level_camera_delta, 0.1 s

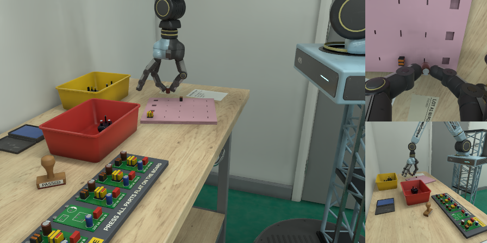R -56 360 1201, -5 100 0, -100 -5 3, 11, tips 0 -19 176, 30 102 173, 0 16 178, -30 102 173. Camera 431, 0 39 92, 100 0 0

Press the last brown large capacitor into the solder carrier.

R496469481500501500489t500506498i500499500m500493497r500499500
